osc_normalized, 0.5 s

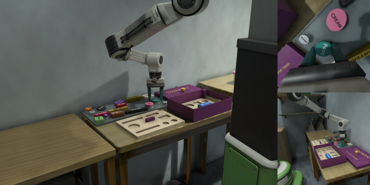R 762 -59 30, -1 0 -100, 30 95 0, 55. Base. Camera -523 523 535, 89 -33 -31, -36 -93 -2

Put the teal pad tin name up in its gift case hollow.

[-0.087, -0.046, 0.225, -0.001, 0.004, -0.050, -0.10, 0.000, 0.000, 0.000]
